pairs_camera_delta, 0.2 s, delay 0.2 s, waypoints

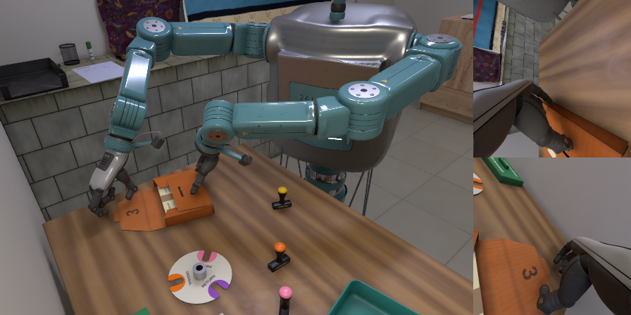R -281 116 778, 8 83 56, -60 48 -64, 32, tips 16 14 112, 16 78 111, 6 44 74. L -99 59 830, -43 83 35, -6 36 -93, 54, tips 15 0 124, 15 -93 125, 6 -44 74. Base. Camera 1339, -3 -85 -53

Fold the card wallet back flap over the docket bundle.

R: position x=-1 y=+4 z=+1 rotation rx=+0.2 ry=+0.4 rz=+0.5 grip=-10 thumb thumb_x=+1 thumb_y=+10 thumb_z=-2 index index_x=+2 index_y=-8 index_z=-3 middle middle_x=+0 middle_y=+0 middle_z=-3 | L: position x=+2 y=+5 z=+3 rotation rx=+1.5 ry=+0.1 rz=-0.6 grip=-14 thumb thumb_x=+12 thumb_y=-11 thumb_z=+1 index index_x=+0 index_y=+2 index_z=+0 middle middle_x=+0 middle_y=+0 middle_z=+0 | base forward=+0 left=+0 turn_left=+0.0
